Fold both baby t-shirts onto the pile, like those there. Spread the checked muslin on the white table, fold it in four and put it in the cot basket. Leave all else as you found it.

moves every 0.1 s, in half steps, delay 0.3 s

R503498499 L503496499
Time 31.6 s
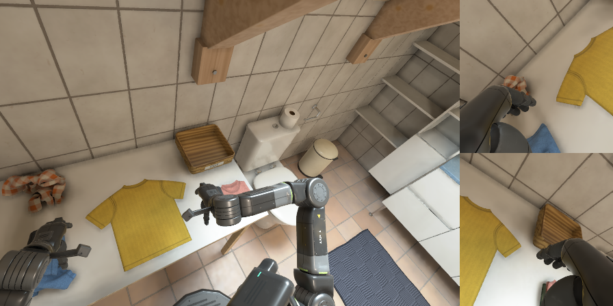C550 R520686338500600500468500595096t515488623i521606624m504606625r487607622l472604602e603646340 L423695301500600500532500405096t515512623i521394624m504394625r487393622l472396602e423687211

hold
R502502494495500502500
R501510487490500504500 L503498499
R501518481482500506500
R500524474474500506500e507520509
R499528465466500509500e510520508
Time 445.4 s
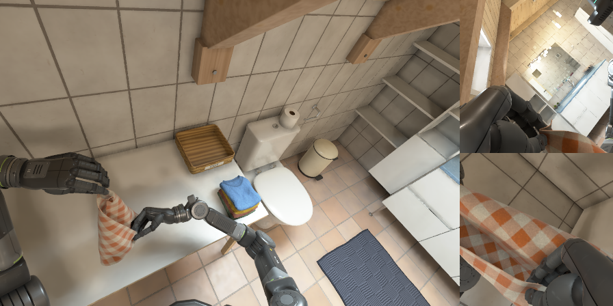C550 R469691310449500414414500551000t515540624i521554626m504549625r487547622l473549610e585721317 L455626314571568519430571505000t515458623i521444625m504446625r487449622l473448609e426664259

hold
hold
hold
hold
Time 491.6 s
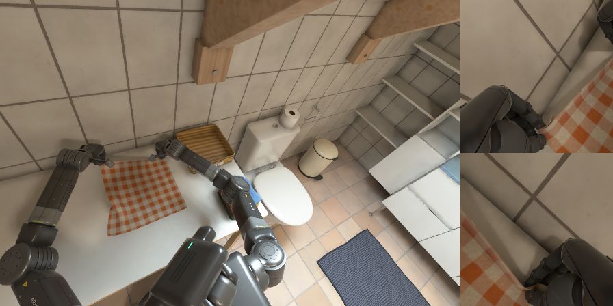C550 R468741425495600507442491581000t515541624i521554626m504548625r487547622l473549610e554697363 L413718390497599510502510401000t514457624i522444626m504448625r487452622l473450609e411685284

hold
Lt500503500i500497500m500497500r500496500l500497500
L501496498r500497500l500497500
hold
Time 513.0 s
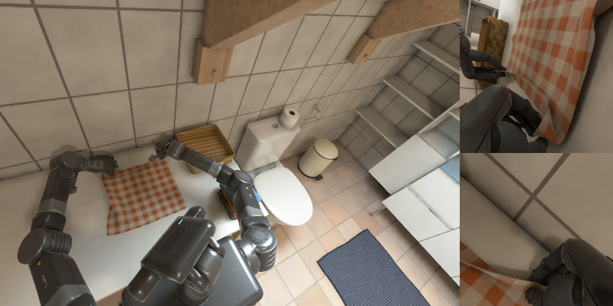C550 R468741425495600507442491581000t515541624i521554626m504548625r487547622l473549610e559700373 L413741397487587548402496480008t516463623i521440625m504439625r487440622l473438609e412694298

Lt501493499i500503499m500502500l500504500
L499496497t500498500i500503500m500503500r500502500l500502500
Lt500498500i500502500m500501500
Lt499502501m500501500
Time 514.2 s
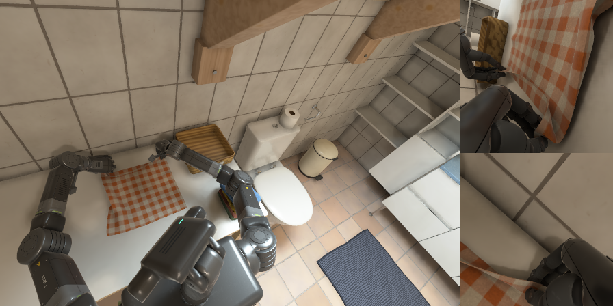C550 R468741425495600507442491581000t515541624i521554626m504548625r487547622l473549610e559700373 L413741397487587548402496480000t515460625i521445625m504446625r487450622l472448610e411694297

Li500504499m500502499
Lt501489497i499509497m500506498
Lt502482494i499511496m500507497
Lt502480494i498512496
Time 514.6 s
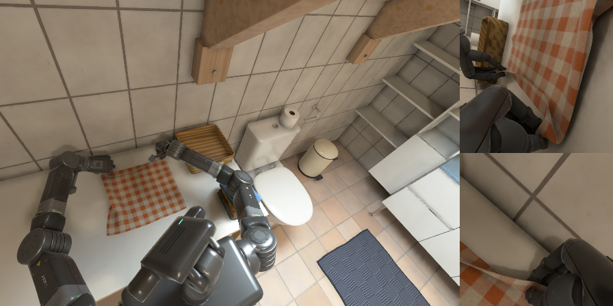C550 R468741425495600507442491581000t515541624i521554626m504548625r487547622l473549610e559700373 L413741397487587548402496480000t514460626i522447626m504449627r487453622l472451610e411694297

hold
Lt502481494i498511496m501506497
Li499512496
hold
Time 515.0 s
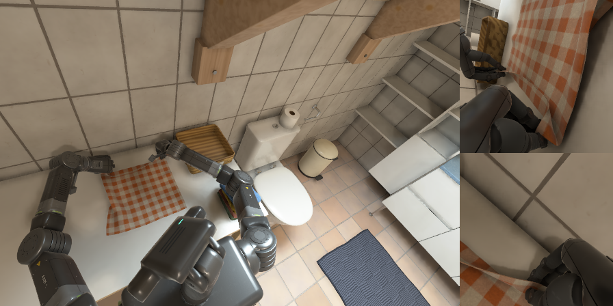C550 R468741425495600507442491581000t515541624i521554626m504548625r487547622l473549610e559700373 L413741397487587548402496480000t514458626i521449626m503451626r487453622l472451610e411694297

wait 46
L501494498500494500500e493494497
L499490497498486499500
L498486499497478497500
L498486499497476497500
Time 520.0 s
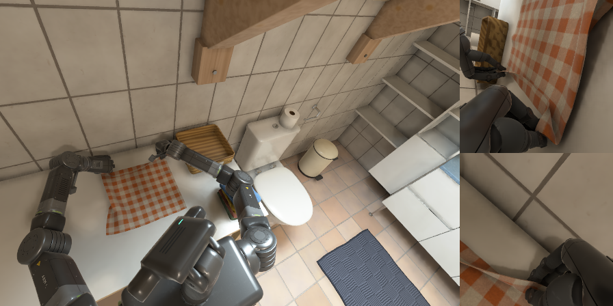C550 R468741425495600507442491581000t515541624i521554626m504548625r487547622l473549610e559700373 L413741397487587548402496480000t514458626i521448626m503451626r487453622l472451610e411694297

L501486498495474496500
L499486497496472494500
L498486499496470494500
L498486499496470494500
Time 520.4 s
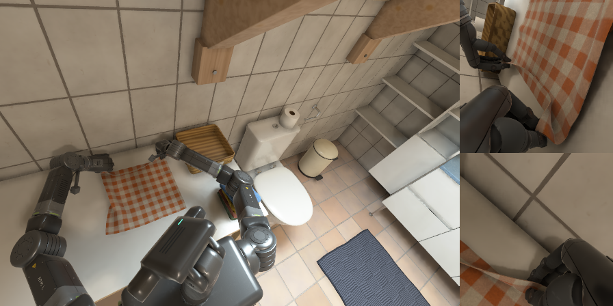C550 R468741425495600507442491581000t515541624i521554626m504548625r487547622l473549610e559700373 L412739397481588544406497466000t514458626i521448626m503451626r487453622l472451610e408694294

L498484499496468494500
L496482498496466494500
L496482498495464496500t502482494
L496484500495464496500
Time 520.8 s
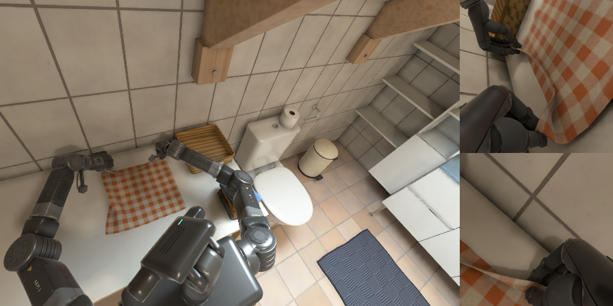C550 R468741425495600507442491581000t515541624i521554626m504548625r487547622l473549610e559700373 L411737397477590537414499449000t514457626i521448626m503451626r487453622l472451610e406694292

L496486500496464494500
L496486498496464494500
L496486498497464492500e496488500
L494488498499464491500e496490500
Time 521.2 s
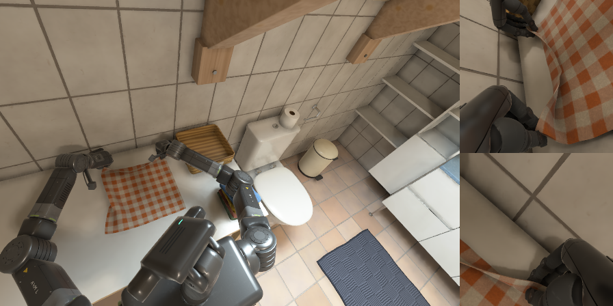C550 R468741425495600507442491581000t515541624i521554626m504548625r487547622l473549610e559700373 L410734397472592526432500427000t514457626i521448626m503451626r487453622l472451610e404692291

L494486498502466490500
L494488498502466490500
L494488498503464488500
L493488497505464489500
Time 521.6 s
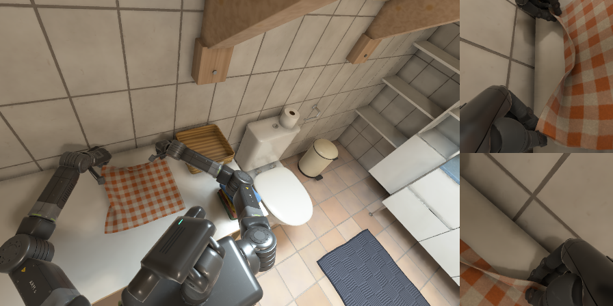C550 R468741425495600507442491581000t515541624i521554626m504548625r487547622l473549610e559700373 L409732396472594517453502412000t515457626i521448626m503451626r487453622l472451610e403690290

L493488497505466489500
L493490497504466491500
L494490498502466490500
L494490498505466489500
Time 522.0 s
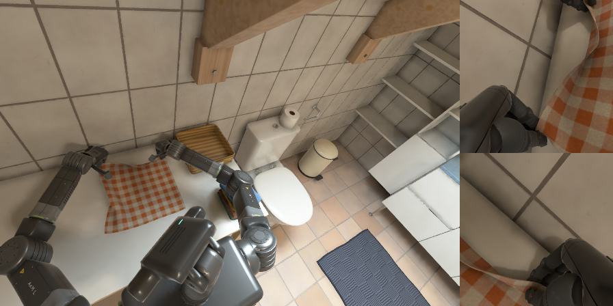C550 R468741425495600507442491581000t515541624i521554626m504548625r487547622l473549610e559700373 L408730396475596513474507404000t514457626i521448626m503451626r487453622l472451610e403691289

L493490497504468491500
L493492497504470491500
L494492498502472490500
L495494496501474492500
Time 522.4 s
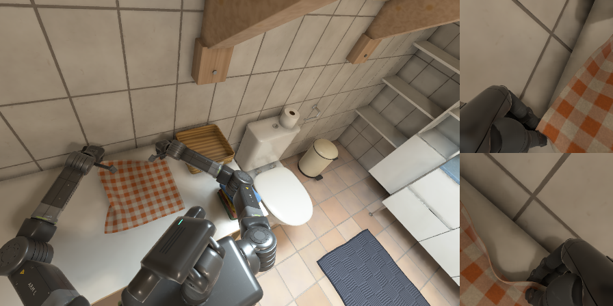C550 R468741425495600507442491581000t515541624i521554626m504548625r487547622l473549610e559700373 L406728396480597511499511401000t514457626i522448626m503452626r487453622l472451610e403692289

L494492498503476493500
L494492498502478494500e502496505
L494494498502480494500e502496505
L495496496502482494500
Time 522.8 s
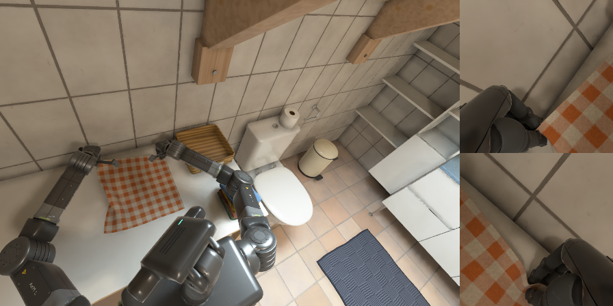C550 R468741425495600507442491581000t515541624i521554626m504548625r487547622l473549610e559700373 L405727395485598508522512403000t514457625i522448626m503452626r487453622l472451610e404693290

L499496497502488496500
hold
hold
hold
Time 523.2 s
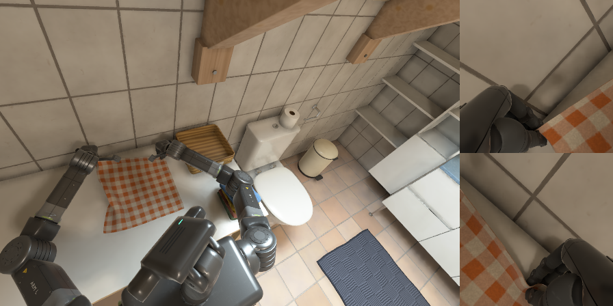C550 R468741425495600507442491581000t515541624i521554626m504548625r487547622l473549610e559700373 L404727395488599509534512407000t515457625i522448626m503452626r487453622l472451610e405693291

hold
R500498500498500499500 L499506497
R500500500 L499514497499502497500
R499500502496502498500 L496520498498502495500
R499500502497502497500 L498522499498502495500
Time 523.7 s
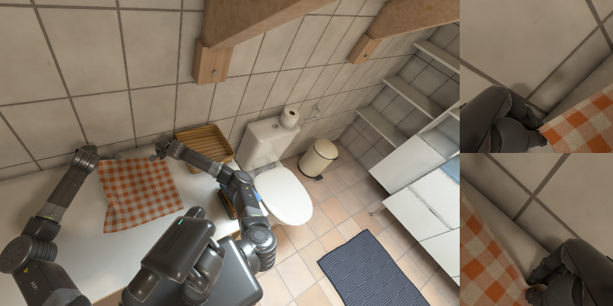C550 R468741425495600507442492581000t515541624i521554626m504548625r487547622l473549610e559700373 L404727395488599508536512408000t515457625i522448626m503452626r487453622l472451610e405693291

R498500504495502496500 L498526499498502495500
R497500501 L498528499496502494500
R497500503494502498500 L496528498496502494500
R497500501494502498500 L498526499498502495500
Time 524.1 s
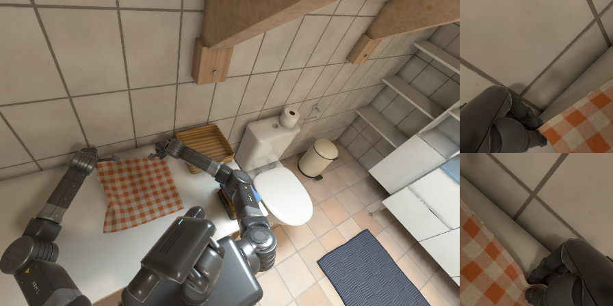C550 R468741426497600505443494582000t515541624i521554626m504548625r487547622l473549610e557699373 L403731395491599507535510407000t515457625i522448626m503452626r487453622l472451610e405694291

R499500502495502496500 L498526499498502495500
R499500502497502497500 L498524499498502495500
R499502502496500498500 L496522498500500496500
R499500502496500498500t501512496 L498518499500500496500t502483494
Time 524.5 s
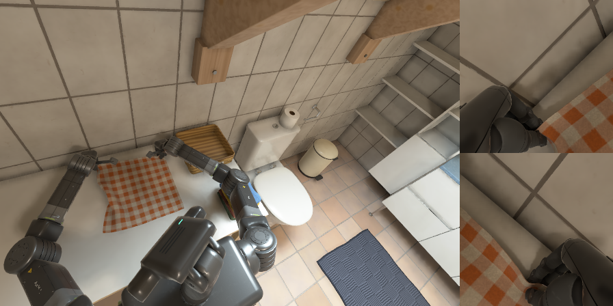C550 R468742426499600501444499583000t515541624i521554626m504548625r487547622l473549610e554698373 L403738395495600504534506406000t514457625i522448626m503452626r487453622l472451610e407696291

R498500504t501508497i500494497m500500499r500503500l499502500 L497508501499500497500t501489496i499509497m501502498r500497500l500497500
R497498507t500502499i500498498m500503500r500506500l500504500 L498498504498500499500t501494498i499506498m501501499r500498500l500498500
R497498507t500494500i500505499m500510500r500512500l501508499 Lt501504499i499497500m500494499r500492500l500493500
R497496507t500496501i500501500m500506501r500507500l500506500 L499498502498500499500t501499499i499501499m500499499r500498500l500498500
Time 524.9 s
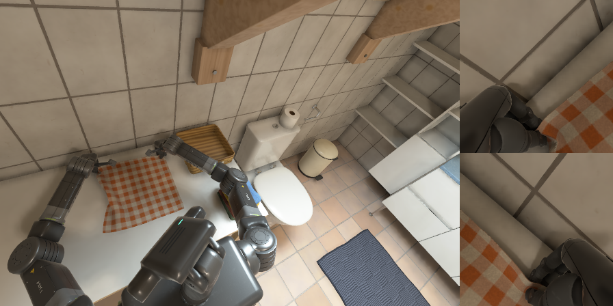C550 R467742427501600498444502583000t515541624i521554626m504549625r487547622l473549610e552698373 L402742395499600504534504406000t514456625i522448626m503452626r487453622l472451610e408698291

R497496503500500500500t500490501i500506500m500510500r500508500l498510500 L497496501t501503498i500493500m500494499r500494500l500495500
R497494503t500496500i500503500m500504500r500504500l499506500 L497494501498500499500t502499498i500497499m500498499r500499500l500498500
R497494503498500499500t500493500i500507500m500507500r500508500l500507500 Lt502505498i500491497m500492499r500493500l500493500
R498494504t500499500i500502500m500501500r500503500l501503500 L500494500t501503500i500496499m500498500r500497500l500497500
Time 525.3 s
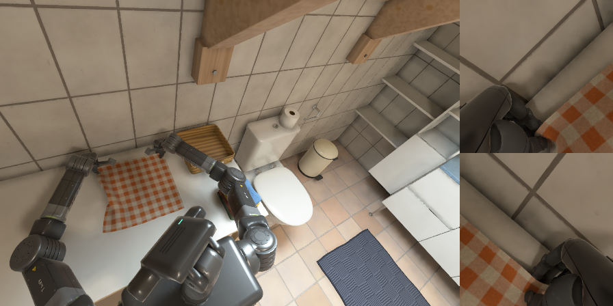C550 R466742429501600498444502583005t515537624i521557626m504557625r487557622l473557609e550697373 L401742396499600502534502406000t514461625i521449626m504448625r487448622l472446610e408697293

R501494503t500494500i500506500m500506500r500507500l501507500 L500492500498500499500t500508501i500493501m500494501r500493500l500494500
R500492500t500498500i500502500m500502500r500502500l500503500 Lm500495501r500494500l500494500
R501490498t500494500i500506500m500506500r500505500l500506500 L501492498t499510500i500492500m500490500r501491500l500490500
R501490498502500501500t500498500i500502500m500502500r500501500l500502500 L501490498t500502500i500499500m500498500r500497500l500497500
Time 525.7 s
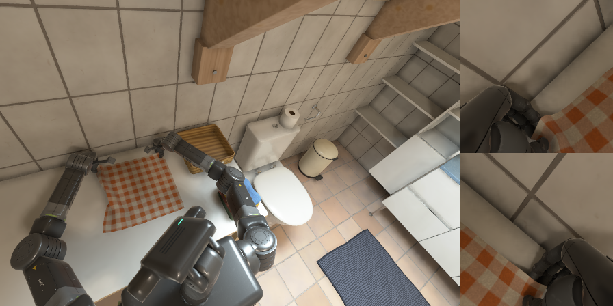C550 R466742430501600497444503583017t515531624i521563625m504563625r487564622l472565609e549696373 L401742396500600501534501406008t516464624i521440625m504442625r487442622l472440610e409696294

R501486498t500496500i500503500m500504500r500503500l500504500 L502484496t500506500i500495500m500495500r500494500l501494500
R501480498504500502500m500502500 L503478497t500502500m500498500r500497500l501497500
R502474496504500502500i500502500m500502500r500502500 L502474496t500506500i500494500m500494500r500495500l500494500
R502470494504500502500t500498500i500502500m500501500r500502500l500502500 L502470496t500502500i500498500m500498500r500499500l500499500
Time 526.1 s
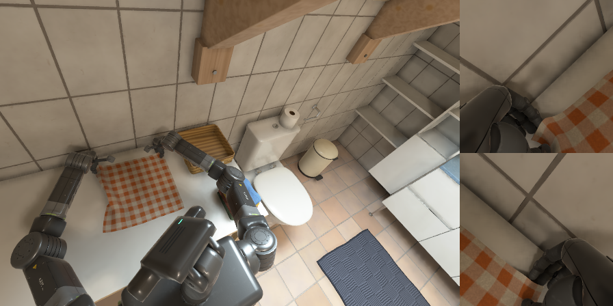C550 R466740430501600498444503583026t515527624i521567625m504567625r487568622l472570609e549696373 L401740397500600500534500406021t515471624i521435625m504435625r487435622l472433610e409696294

R500468494504500502500m500501500 L502468494t500504500i500497500m500496500r500497500l500497500
R500468496503500503500 L504468495m500498500
R502478496 L504478495
L502490496
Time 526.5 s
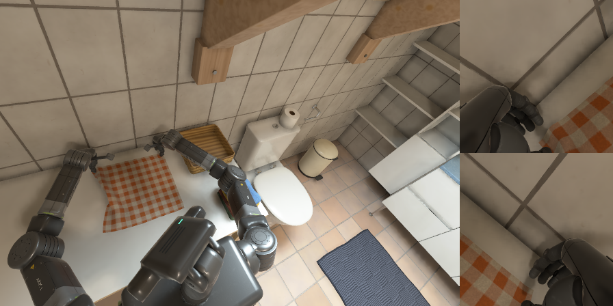C550 R466735429500600500444500583031t515524624i521570625m504570625r487570622l472572609e550695374 L401735396500600500534500406030t515475624i521431625m504431625r487431622l472429610e408694294

hold
hold
R501494492501498498500 L502498496497502501500
R503490484501494498500 L500498494e498490504
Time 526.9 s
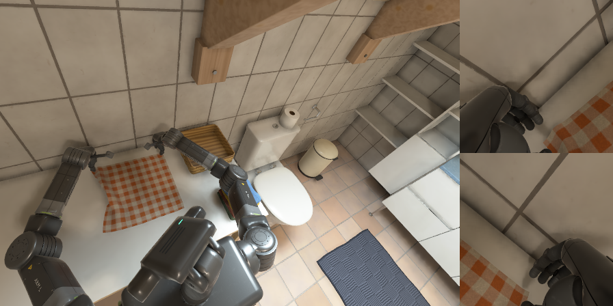C550 R466732429499600501444498583032t515524624i521570626m504570625r487571622l472573609e551694375 L401732395500600500534500406033t515478624i521429625m504429625r487429622l473427610e407693294

R503486477499492497500 L501498492497502503500
R503486473499492497500 L499498491495502502500
R500486470499490497500 L499500491495502502500
R499488467500490496500 L498500490495502502500
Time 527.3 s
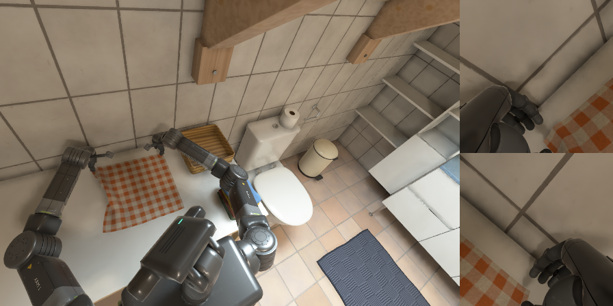C550 R466731427500600501442499582032t515524624i521570626m504570625r487571622l472573609e552694375 L401732395499600499533499406034t515478624i521429625m504429625r487428622l473427610e407692294

R497486460500490496500 L498500488494502504500
R497488455498488495500 L498500488494502504500
R497490451498486495500e506496502 L500500489494502504500
R493494445498486495500e504496502 L500500489492502503500
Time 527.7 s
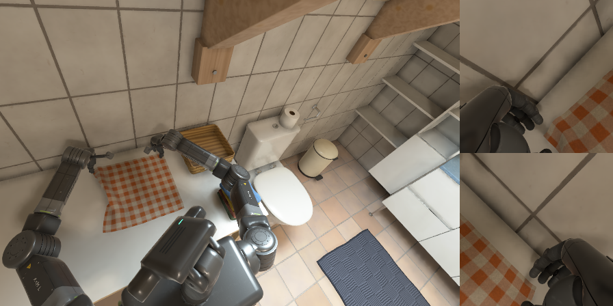C550 R466729421502600501437501578032t515524624i521570626m504570625r487571622l472573609e553693375 L401733393498600495532496405034t515478624i521429625m504429625r487428622l473427610e406691294

R490496437500484496500 L499500491492504503500
R484498424500482494500 L499502491492504503500
R478498413501480492500 L499502491492502503500
R472498406501480492500 L500502494494502504500
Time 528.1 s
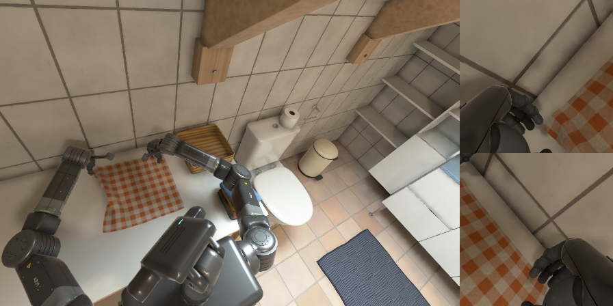C550 R465727411506600500430504571032t515524624i521570626m504570625r487571622l472573609e555693375 L400733391495599490530492405034t515478624i521429625m504429625r487428622l473427610e406690294

R470500401501480492500 L500502496494504504500
R468500400501480492500 L502502496492504503500
R467502397501480492500 L502500496
R468502400501482492500 L502500496497500501500
